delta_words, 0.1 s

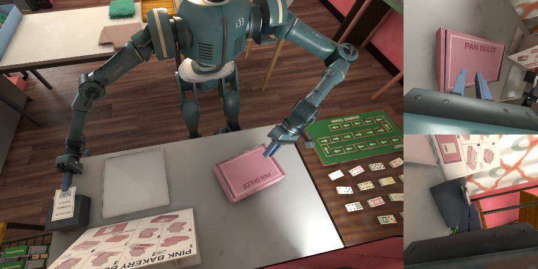R -548 748 184, 19 -1 -98, 0 -100 1, 0. L 259 691 303, -39 83 -39, -83 -50 -24, 20. Base. Camera 831, -1 87 49, 100 1 0

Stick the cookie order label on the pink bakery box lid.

R right 3 up 27 away 6 close 1 L up 2 near 3 tipright 1 open 15 B500500500
